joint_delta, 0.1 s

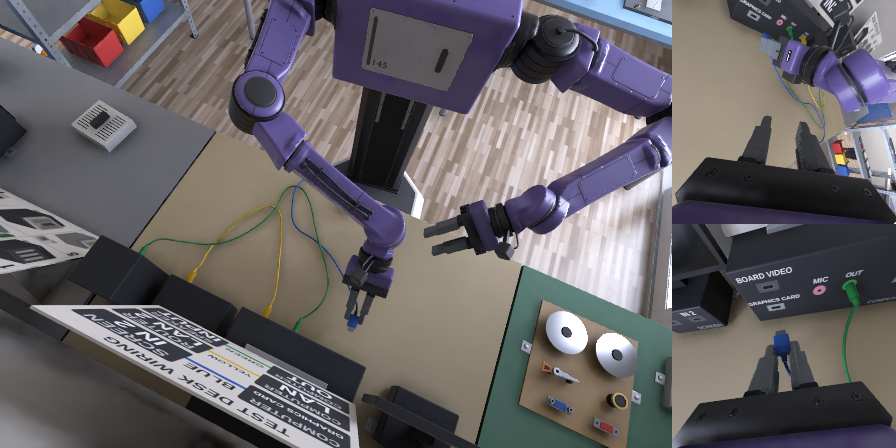R joints 86 5 70 80 17 78 79, 619 46 57, 72 -1 -69, -7 -100 -5, 20. L joints 77 85 84 130 104 32 -6, 435 161 136, 34 -75 -57, -47 -66 59, 36. Torso joints 738. Base. Camera 777 -4 869, -39 -6 -92, -29 96 6

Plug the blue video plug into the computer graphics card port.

R461407475335468493505481 L519559495531391490833500 B500500500
